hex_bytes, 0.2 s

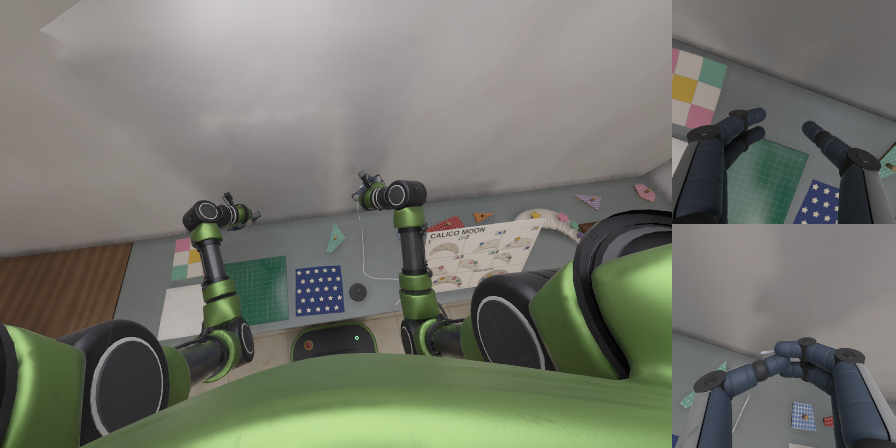R 102 660 498, -7 59 81, 82 -42 38, 0, tips 0 -3 127, 12 0 129, -12 0 129. L -336 795 429, -13 94 31, 92 0 39, 40, tips 0 29 146, 12 -28 147, -12 -28 147. Base. Head -8 62. Camera 987, 0 88 47, 100 0 0

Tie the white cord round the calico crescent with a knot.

95783A77176492E6A8FF2800800800800800800800800800800800800800800800AE9800800800800800800800800800800800800800800
